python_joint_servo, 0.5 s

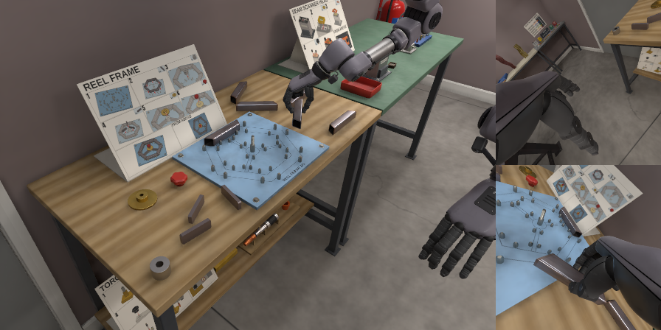R joints -39 4 113 -29 -50 57, 236 -352 940, -1 -1 -100, 77 -64 0, 24, tips 15 28 124, 22 66 125, 5 66 125, -12 42 56, -28 40 51. L joints -11 11 119 8 -70 6, 416 312 1035, 0 0 -100, -100 0 0, 96, tips 15 12 123, 26 -105 124, 5 -106 125, -16 -106 122, -40 -102 103. Torso joints 680. Base. Camera 951 479 1546, -42 -67 -62, -85 52 1
right.servo_j([-0.679, 0.078, 1.977, -0.498, -0.872, 1.002])
right.gripper.move(0.024)
right.move_thumb(0.015, 0.028, 0.124)
right.move_index(0.022, 0.066, 0.125)
right.move_middle(0.005, 0.066, 0.125)
right.move_ring(-0.012, 0.042, 0.056)
right.move_little(-0.028, 0.040, 0.051)
left.servo_j([-0.198, 0.189, 2.073, 0.132, -1.223, 0.096])
left.gripper.move(0.096)
left.move_thumb(0.015, 0.012, 0.123)
left.move_index(0.026, -0.105, 0.124)
left.move_middle(0.005, -0.106, 0.125)
left.move_ring(-0.016, -0.106, 0.122)
left.move_little(-0.040, -0.102, 0.103)
torso.move(0.680)
base.move(0.000, 0.000, 0.000)

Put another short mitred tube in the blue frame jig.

right.servo_j([-0.541, 0.010, 1.970, -0.276, -0.834, 0.472])
right.gripper.move(0.009)
right.move_thumb(0.019, 0.062, 0.109)
right.move_index(0.020, 0.048, 0.119)
right.move_middle(0.005, 0.048, 0.117)
right.move_ring(-0.012, 0.043, 0.056)
right.move_little(-0.027, 0.040, 0.051)
left.servo_j([-0.198, 0.190, 2.073, 0.134, -1.223, 0.097])
